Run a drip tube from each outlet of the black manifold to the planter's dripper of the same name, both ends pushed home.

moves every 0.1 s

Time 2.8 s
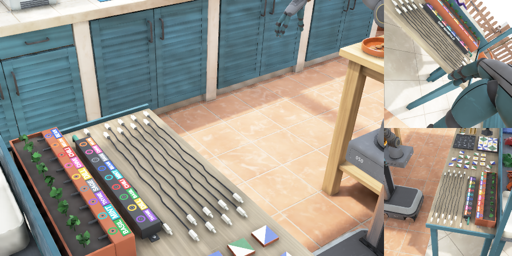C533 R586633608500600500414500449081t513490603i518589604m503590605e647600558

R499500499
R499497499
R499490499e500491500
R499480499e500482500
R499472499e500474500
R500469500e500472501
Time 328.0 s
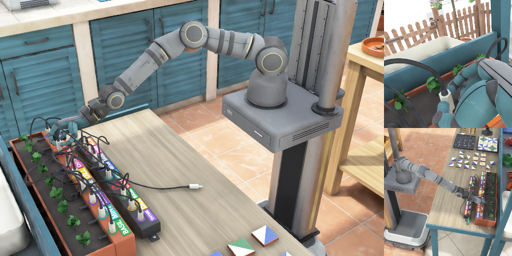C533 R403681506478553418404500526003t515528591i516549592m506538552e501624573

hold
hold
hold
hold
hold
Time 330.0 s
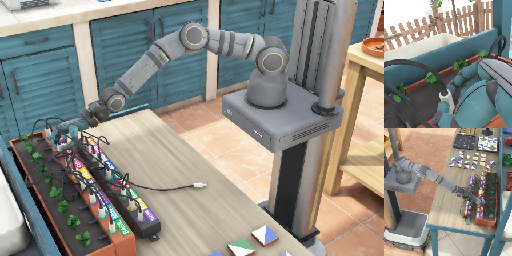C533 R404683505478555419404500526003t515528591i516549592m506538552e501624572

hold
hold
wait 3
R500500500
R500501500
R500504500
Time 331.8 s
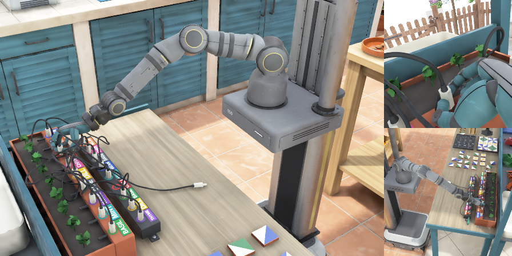C533 R404687506478554419404500526002t516529590i516549592m506538552e500626571

Rt500515492i503483488
R501504500t500508497i502490495
R501503500t500499500i501500500
R501502500i500501500
R501501500t499498500i499502500
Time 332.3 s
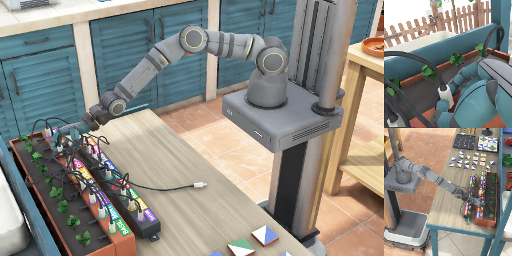C533 R404687506478555419403500526004t517528590i516551593m506538552e500626571

R500496500t499498500i499502500
R499490500t500497500i500502499
R499485501501500500500t500497500i500503499
R499483501t500498500m500499502
R499485501t499499501i499502500m500499505
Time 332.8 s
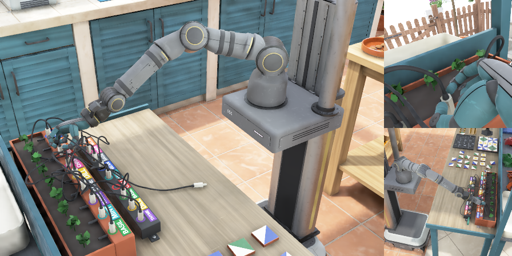C533 R404683506478556420403500526009t516525590i515555592m506537553e501624571

R499489500m499500506
Rm499500506
Rt499500500m499500505
hold
R500499501i500499500m500500502
hold
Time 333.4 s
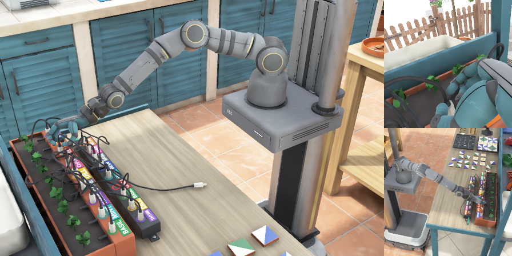C533 R404681506478556420403500526009t515524590i515555592m505536561e501622571

Rm500500501
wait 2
R500500500t500504500i501494500
R500501499
Rt500504500i501494499
R500502500
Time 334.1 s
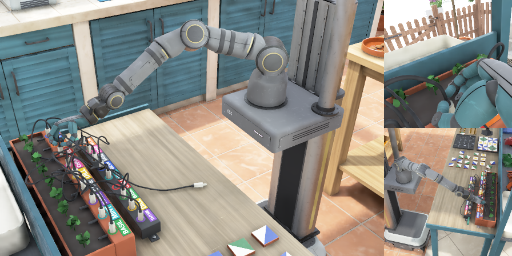C533 R404681506478556420403500526002t515528591i516549592m505536562e501622571

R500503500
R500505501t500502500
R500506500t500500499i500499499
R500508500t500506496i501493496m500500499
R500510500t501512493i503487492m500500497
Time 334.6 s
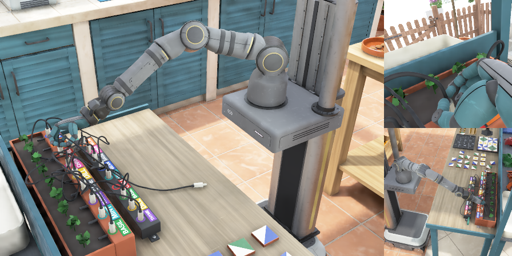C533 R404682506478555420404500526000t516530589i516547590m505536562e501623571

R500512499t501516490i503484490
R501515499t501516491m500500497
R501517498i503485491m500500497
R502519498i503486492
R502520498t500513493m500500497
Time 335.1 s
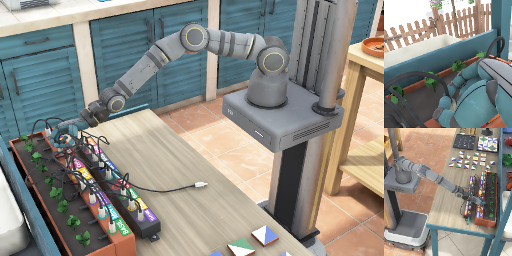C533 R403684506477555419404499526000t516532588i516545589m505536557e501625571

Rt500512494i502487493
Rt500511495i502488494m500500498
Rt500510496i502489495m500500498
hold
Rm500501498
Rt500509496
R501512500t499508497i501492496m500501500
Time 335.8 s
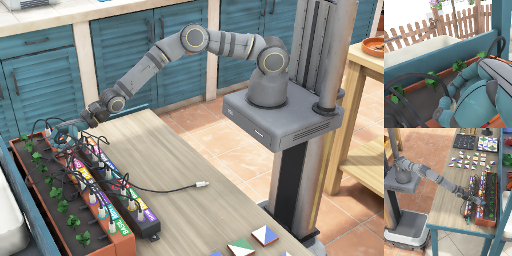C533 R403684505477555420404498526000t516532588i516545589m505537553e501625570

R500504500t499501500i500499500m500499504
R500498503t497492502i498509502m500501506
R501493508t497489503i497513502m500499508
R503487516t498493503i498509503
R506479522t497489502i497510501
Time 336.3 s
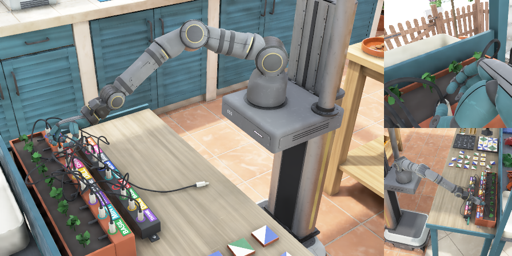C533 R404682508478556420404500526011t515523590i515556592m505536561e501623572

R508473527500497500500t498489501i498511500
R509468530501492500500t498486502i498515502
R511464530502487500500t499486505i498518505
R516459528502483501500t500491504i499513505
R525461521502480502500t500495503i500505503
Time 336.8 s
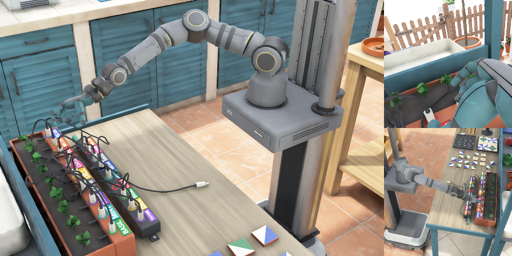C533 R409670519489558419401500513039t513505595i512577597m505536562e504623593

R535469511502477502500i500499501
R543481500502475502500t500499501
R547490492502474502500i500498500
R549497486502474502500
R550500483502474501500
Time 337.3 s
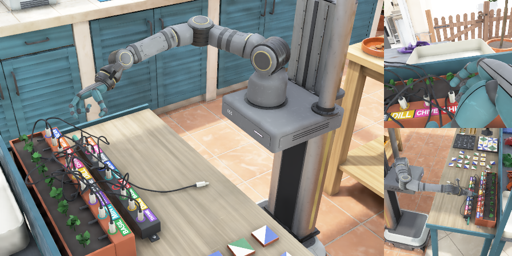C533 R427664518514560422402498480039t513504597i512575597m505536562e508632608

R550503482502474501500e502524508
R549503482502474501500
R549503482502475501500
R548504482503475501500
R549504481503475501500
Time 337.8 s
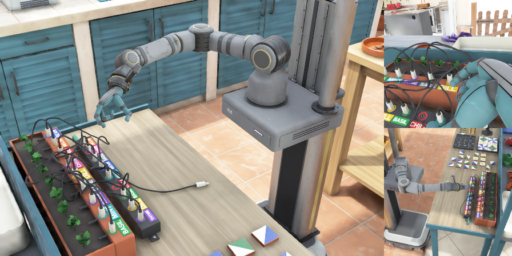C533 R448665511539564433415497448039t513504597i512575597m505536562e509640610

R549503481503475501500
R549503481503475501500
R549503481503475500500e495509491
R549503481503475500500
R549504481503475500500
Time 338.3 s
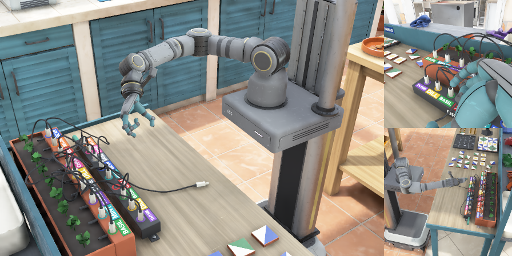C533 R468667504558567453438499422039t513504597i512575597m505536562e507643607

R548506481503475501500
R547511481502475501500
R545517482502475501500
R542525483502475501500
R538532484503475501500t500504495i501495494e491517472
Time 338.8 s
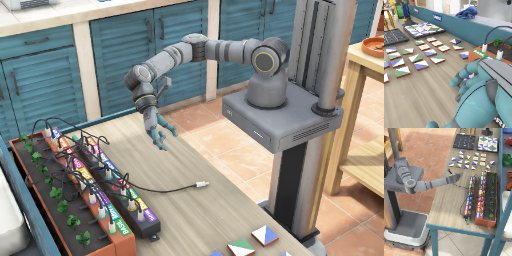C533 R487673497569569478468501405039t513504596i512574597m505536562e504645600

R532538486503475501500t500511494i501489494
R526544488503475501500t501511495i501489496
R522548490503475501500t501511498i501490499
R518548492503476501500t501505499i501495500
R516545493503477501500i500495500
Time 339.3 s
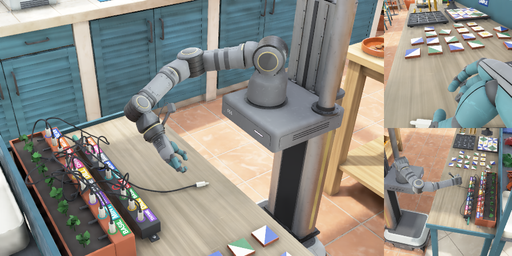C533 R497691494571570505502505400018t514517591i514560592m505536562e501652586

R513539494502479501500i500497500
R510531495502481501500
R507521496502486501500t500503500
R504512498t500502500i501497499e501506484
Rt500507498i501492497m500500498
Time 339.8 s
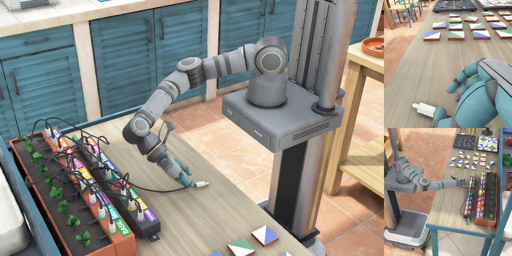C533 R501702492568570522523508403014t514520591i514556591m505536562e500656574

Rt500501500i500499500m500500501
Ri499503501
Rt500499501i499505501
hold
Re497487499
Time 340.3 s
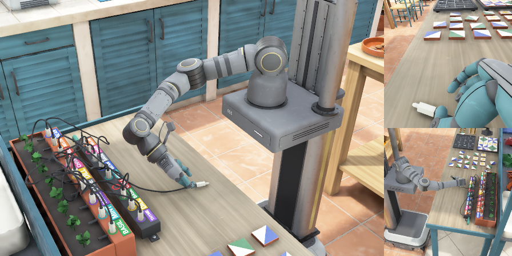C533 R501702492567570522524508403013t514521591i514558591m505536563e500656573

R500499500500499500500e495472495
Re494461491
Re496457488
hold
R499500501
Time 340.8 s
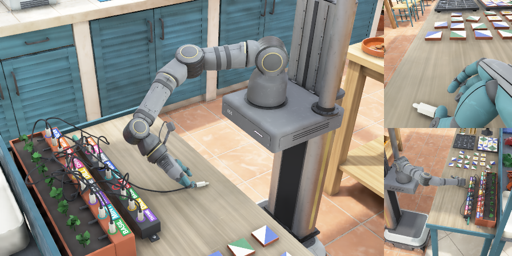C533 R501702492567570523525508403013t514521591i514558591m505536563e499644570

Re504459478
Re507453472
Re510451466
R497498500499502500500e509470475
hold
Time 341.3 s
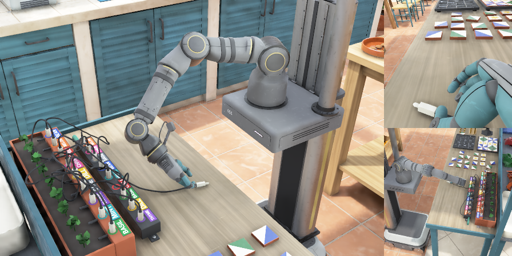C533 R501702492567570523524508403013t514521591i514558591m505536563e501629561

hold
hold
hold
hold
R504503502
R508506503
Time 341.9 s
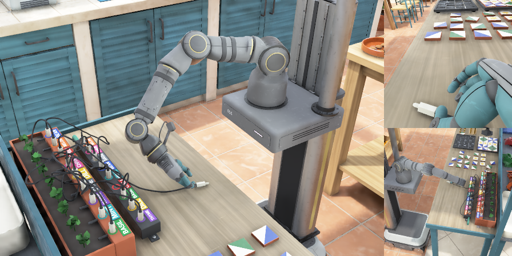C533 R501702493568570522524508403013t514521591i514558591m505536563e502628559

R512510505500501500500
R513512505500502501500
R513515505
R512516505
R508514503501501500500
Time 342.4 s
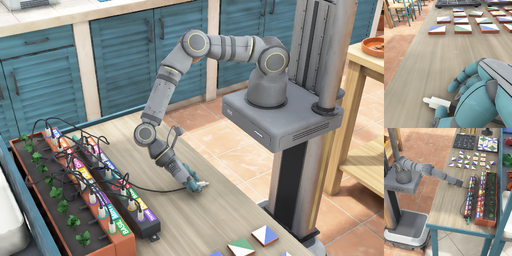C533 R506708494567571521522508403013t514521591i514558591m505536563e501627562

R504510502t500503500i500497500
R501507501t501505500i501495500
hold
Rt500498500i500495500
Ri500496501
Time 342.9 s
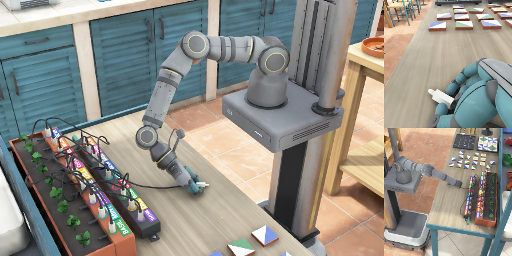C533 R507710494568571521521508403008t515524591i515553591m505536563e501628561

Ri500496501
R500502501500500500500i500496501
Ri500495500
Ri500495500
Ri501495501
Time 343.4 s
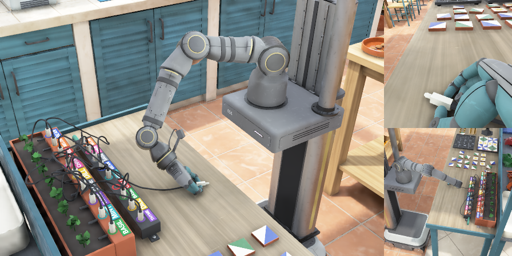C533 R507710494568571521521508403008t514521591i516547591m505536563e501629561

Rt500503499i500499500
R499499502t501509497i501495497m500500498
R498494502t501515494i502491493m500500497
R496486501500500502500t502517492i503487490
R493476500499501507500t501511495i502491494m500500497
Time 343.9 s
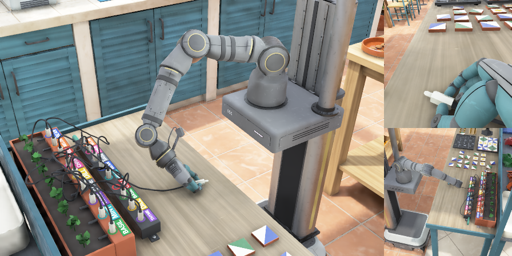C533 R506708495567571521521508403004t514525591i516546591m505536560e501627562

R489467500499502512500t501509495m500500497
R486460499499502517500
R483456498499502521500t501507496i502492496m500500497
R481454497499503523500t501508496i502491495
R480454497498503524500t501510495i501490494m500500497
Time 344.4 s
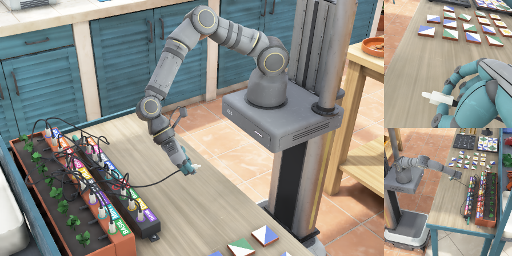C533 R499692494547586518515512402003t514525591i518546591m505537556e507610565

R480454496498503524500t502508495i499491494
R480454496498503525500t502507496i500492495m500500498
R479454495499503525500t501504497i500494496m500501498
R478455495499503525500
R475457494499503525500i499494496
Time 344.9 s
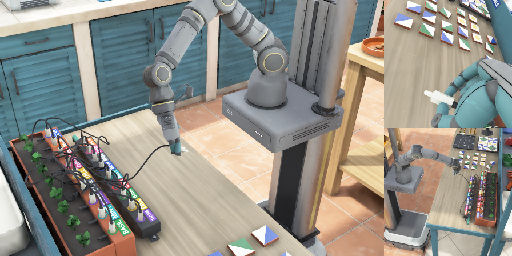C533 R490674492515598514507514401004t515526590i516547591m505537553e519593567

R471462494498503524500i501494497
R465468493498503525500
R459476493498503525500
R455484492498503525500
R453491492498503525500
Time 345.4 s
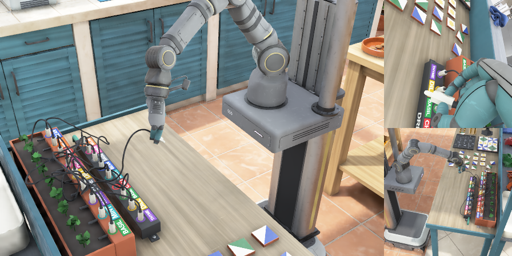C533 R474663489482598512498512401004t515526590i516547591m505538553e527587566

R452495491498503525500t501506497i502492496
R452498491498503525500t501508496i502491495
R452500491498503525500t501509495i502489494
R454506493499503525500t502511494i501488492
R457514493499503526500t502513493i500487491
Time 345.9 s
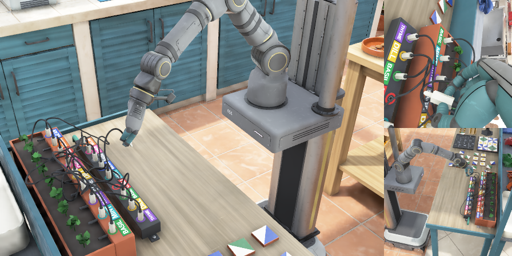C533 R453663485450586512490508401004t515526590i516546591m505538553e526589560

R466527494499503525500
R477538495498503524500t502516491i504484490
R487544498498502522500
R494545499498502520500e531527433
R497542501499502516500e524531444
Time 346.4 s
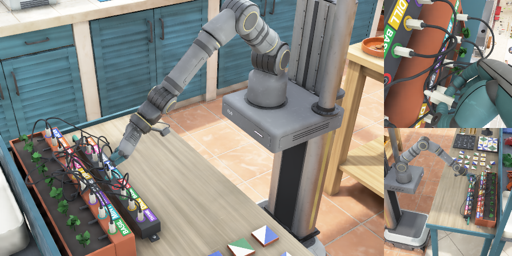C533 R445679483428568512485502401004t515526591i516546591m505538553e533595539

R498540502499502511500
R498535503
R499528502t501513493i503487492
R500519501t501508496i502491495m500501499
R500511501i502491496
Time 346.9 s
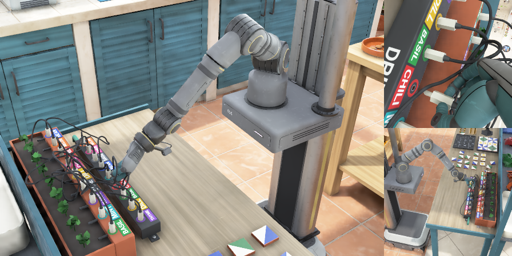C533 R445690484423563513484500401004t515526591i516546592m505538552e535605528

hold
Rt500509496
hold
Rt501511495i498489494m500499501
Rt502513494i498488493
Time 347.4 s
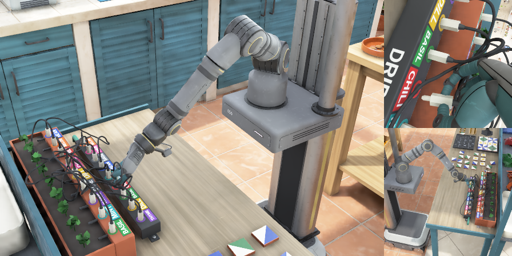C533 R445691484423563513484500401004t513526591i518546592m505538552e535606527

Rt503515492i499486491
Rt503510495i501490494
Ri501490494
hold
hold
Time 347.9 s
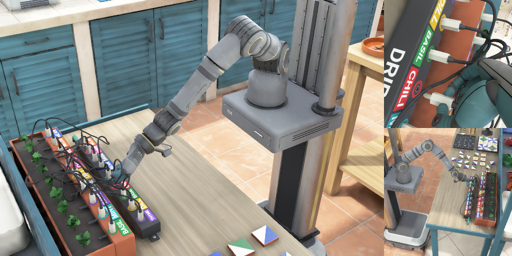C533 R445691484423563513484500401004t514525591i515546593m505538553e535606527

R500501499495500498500
R500502498491500497500
R500504498491500497500
R500505498
R500505499
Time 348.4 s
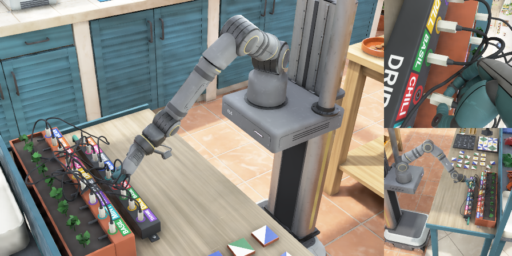C533 R445693483425566507484492402004t514525591i515546593m505538553e533606529

R500504500
hold
hold
Rt502512494i503488493
Rt502513494i503487492
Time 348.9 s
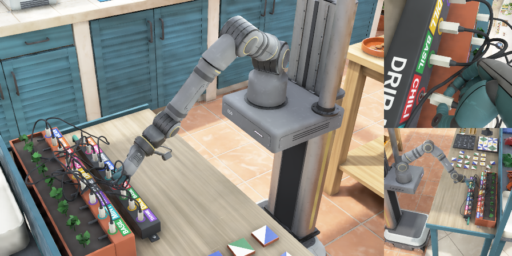C533 R445694483425566507484492402004t514525591i515546593m505538553e532607529

Ri503488493
Rt501510495i502490494
hold
hold
Rt502512494i502488493
Rt502514494i502487492
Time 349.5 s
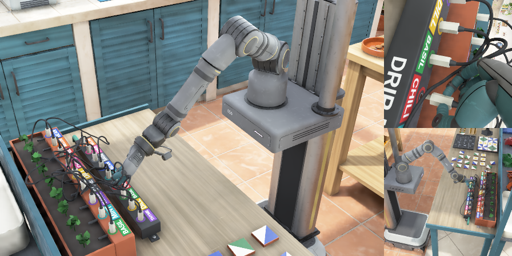C533 R445694483425566507484492402004t514525591i516546593m505538553e532607529

Rt502515492i502485490
Rt502512494i502489493
Rt502510495i502490494
hold
Rt502512494i501488493
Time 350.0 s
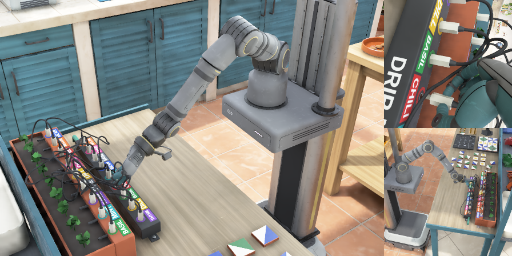C533 R445694483425566507484492402004t514525591i516546593m505538553e532607529

Rt502514493i502487492
Rt502515492i502486490
R499500501t503518490i503484488
R500500503t502514493i503487492
R500500504t502510495i502490494
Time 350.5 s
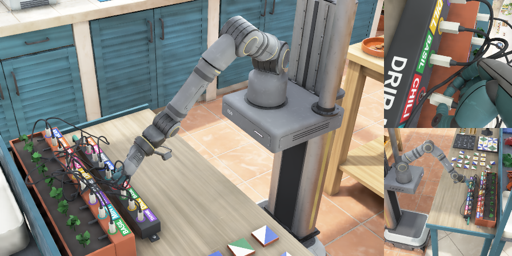C533 R445694483425566507484492402004t514525591i515546592m505538553e532607529

R500501504
R499501502
R499502501
R499503500
R500503501
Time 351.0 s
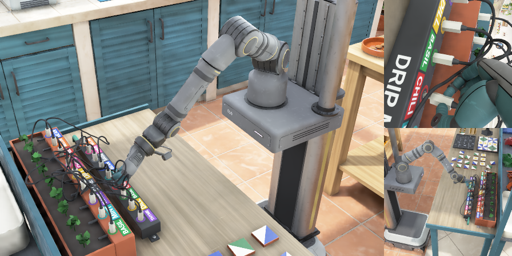C533 R445694484425566507484492402004t515525591i515546592m505538553e532607529

hold
R500502501
Rt501511495i502489494
Rt501513494i502488493
Rt502515493i503486491
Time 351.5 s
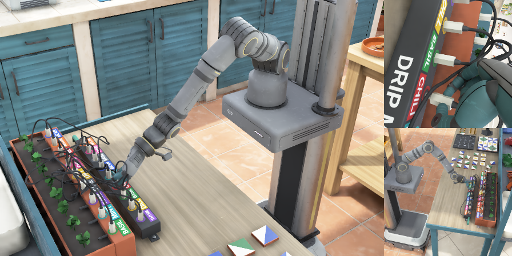C533 R445695484425566507484492402004t514525591i516546593m505538553e532607528

Rt502516492i503485490
Rt503518490i503484488
Rt503519489i504482487
hold
hold
hold
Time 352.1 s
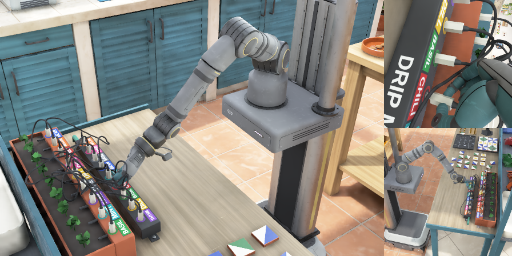C533 R445695484425566507484492402004t514525591i515546593m505538553e532607528

hold
R499501500t502520489
R499502499t503520488i505481486
R499503499
R499504499t503521488
R499506499
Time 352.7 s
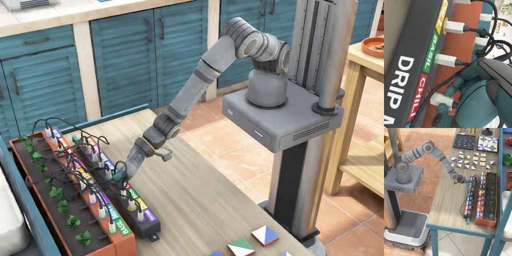C533 R445695484425565507484492402004t514526591i515546593m505538553e532608528

R499508499
R499509500
R499509500
hold
hold
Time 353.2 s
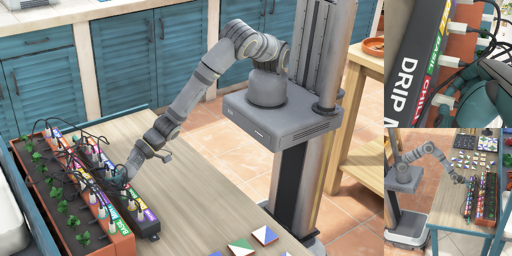C533 R445696483425565507484491402003t512526591i515546593m505538553e532609528

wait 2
R499504501
R499503501t504515492i503486490m500500502
R499502501t503506497i501499496m500499503
R499500501501500500500t502499499i499507498m500499508
R499496501503498500500t502498500i499509499m500499505
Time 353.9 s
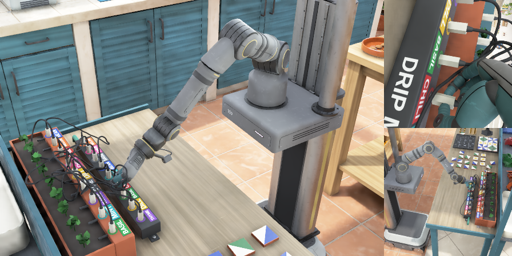C533 R445696483425566507484492402004t513526590i516548591m505536556e531609528

R499491500505496500500t503497500i499508500
R500487501506495500500i499506500m500500503
R500486501506495500500t501500500i499504500m500501504
R501489501505496499500t499500500
R500493501503497499500m500501503
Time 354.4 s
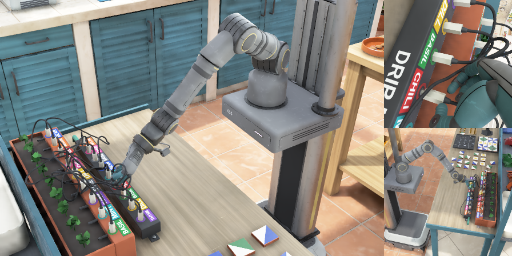C533 R445693484425565507490499401010t515524590i514557591m505537562e531605531

hold
hold
R500499500i500499500
Ri500498501
Rm500500499
Ri500498500
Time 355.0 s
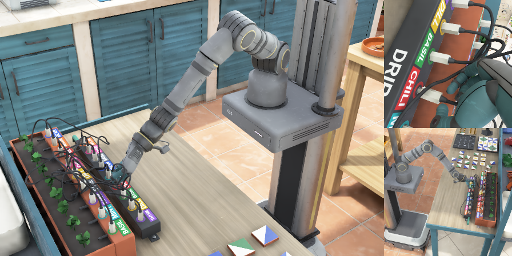C533 R445692484425566507491500400010t514524590i514556592m505537563e531604532

hold
hold
R499499501i500499500
Rm500499499
hold
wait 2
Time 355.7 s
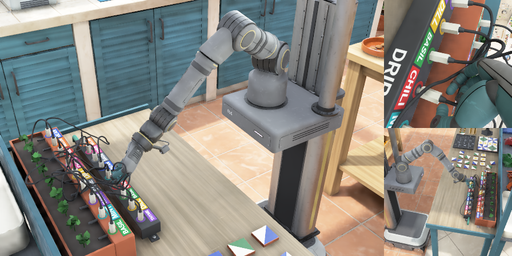C533 R445692484425566507491500400009t514524590i515554592m505536562e531604532

R499500501t500502500i500497500
R498501501t501504500i501495500
Ri501495500m500501500
R498502501t500503500i500496500
R499503501t500502500
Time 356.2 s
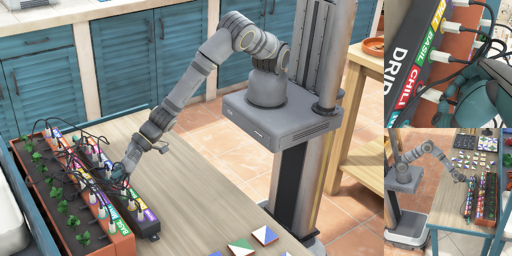C533 R444692484425566507491500400003t515528590i515549592m505537562e530604532

R499505501t500502500m500500501
R500506501t500503500i500499500
R500507501t500503498i501495497
R500509501t501510494i502488493m500500498
R500510501t503517490i504482488m500500497
